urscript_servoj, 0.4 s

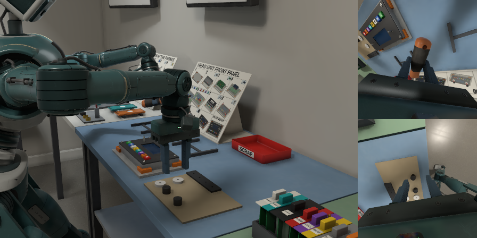R joints 113 71 -116 113 -85 84 113, 403 -344 136, 0 0 -100, -96 -27 0, 44. L joints 67 61 -58 97 96 -86 7, 486 271 154, 9 -38 -92, 46 83 -30, 32. Torso joints 384. Base. Camera 180 -1195 507, 25 93 -27, 96 -26 0
servoj([1.9720, 1.2464, -2.0253, 1.9674, -1.4845, 1.4590, 1.9805]) # right
rq_move(152) # right
servoj([1.1722, 1.0575, -1.0200, 1.6939, 1.6764, -1.4934, 0.1191]) # left
rq_move(181) # left
set_torso([0.384])
set_base([0.000, 0.000, 0.0000])

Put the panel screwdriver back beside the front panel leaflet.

servoj([1.9632, 1.2589, -2.0306, 1.9637, -1.4995, 1.4534, 1.9671]) # right
servoj([1.2456, 0.9754, -1.1109, 1.5211, 1.4593, -1.6739, -0.5940]) # left
rq_move(254) # left
set_base([0.000, 0.000, -0.0001])
